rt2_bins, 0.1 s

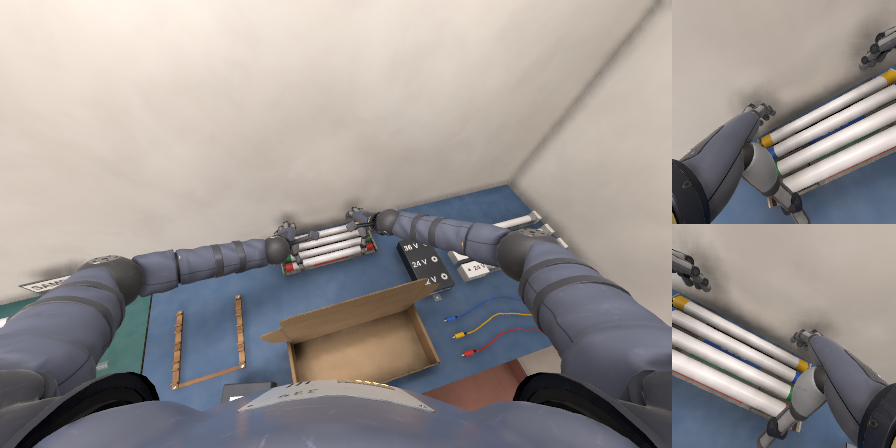R 585 -66 852, -9 19 -98, 96 28 -3, 96, tips 15 -32 111, 21 125 112, 4 125 112, -13 126 108, -29 121 88. L 529 128 851, 3 -21 -98, -96 -28 3, 96, tips 15 36 107, 21 -130 107, 4 -130 108, -13 -127 107, -30 -122 87. Base. Head 0 56. Camera 122 0 1593, 57 0 -82, 0 -100 0

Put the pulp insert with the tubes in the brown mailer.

0 131 128 123 128 128 128 0 128 128 128 128 128 128 128 128 128 128 128 128 128 128 128 130 128 123 128 128 128 0 127 125 131 128 129 129 128 129 129 128 128 128 128 128 128 128 128 128 128 128
